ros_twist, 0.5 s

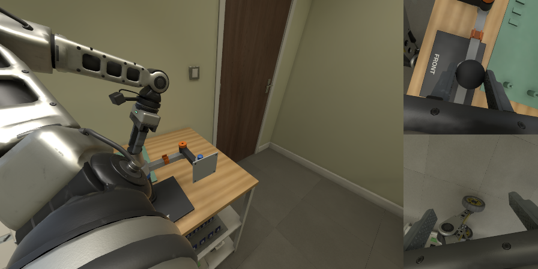R 101 -499 788, 0 0 -100, -87 -50 0, 110. L 119 481 1052, -48 -2 -88, -4 100 0, 42. Base. Head 55 30. Camera 92 74 1294, 50 71 -50, 82 -57 0

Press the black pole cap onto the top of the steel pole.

right_twist: {linear: {x: 0.000, y: 0.000, z: 0.000}, angular: {x: 0.00, y: 0.00, z: 0.00}}
right_gripper: {position: 0.110}
left_twist: {linear: {x: -0.001, y: 0.000, z: 0.000}, angular: {x: 0.01, y: 0.00, z: 0.00}}
left_gripper: {position: 0.059}
cmd_vel: {linear: {x: 0.000, y: 0.000}, angular: {z: 0.000}}
head: {pan: 0.00, tilt: 0.00}
